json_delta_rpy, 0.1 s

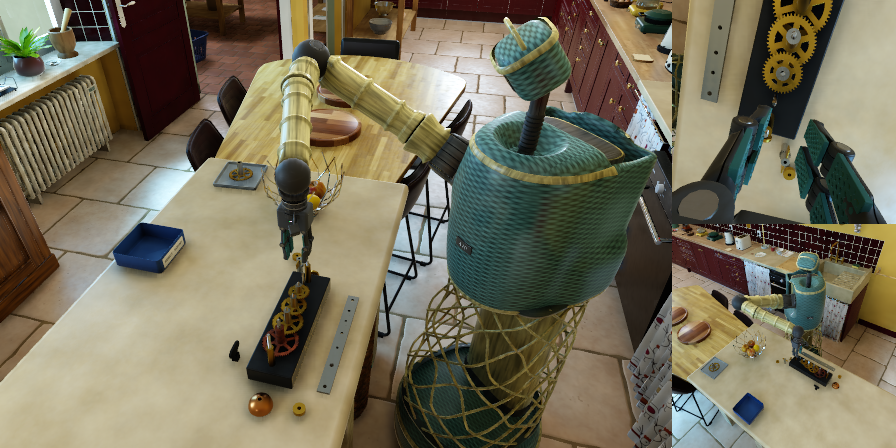R 607 -191 180, 1 0 -100, 73 -68 1, 37. Base. Camera 990 737 1037, -38 -70 -61, -88 48 0

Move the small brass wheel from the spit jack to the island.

{"arm": {"position": {"x": 6.1, "y": 14.8, "z": -1.8}}}
